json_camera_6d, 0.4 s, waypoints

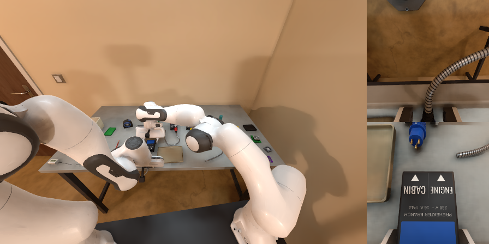R -232 145 895, 2 100 9, -100 3 -3, 60. L -211 263 748, 0 63 78, -100 -1 0, 36. Camera 1528, 0 -79 -61
{"right": {"position": [-0.232, 0.145, 0.895], "rotation": [0.034, 0.091, -0.995, -0.999, 0.027, -0.032], "gripper": 0.060}, "left": {"position": [-0.211, 0.263, 0.748], "rotation": [-0.008, 0.780, -0.625, -1.000, -0.008, 0.003], "gripper": 0.036}}

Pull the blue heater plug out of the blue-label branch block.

{"right": {"position": [-0.232, 0.145, 0.895], "rotation": [0.034, 0.090, -0.995, -0.999, 0.026, -0.032], "gripper": 0.050}, "left": {"position": [-0.211, 0.263, 0.748], "rotation": [-0.007, 0.780, -0.625, -1.000, -0.008, 0.001], "gripper": 0.004}}
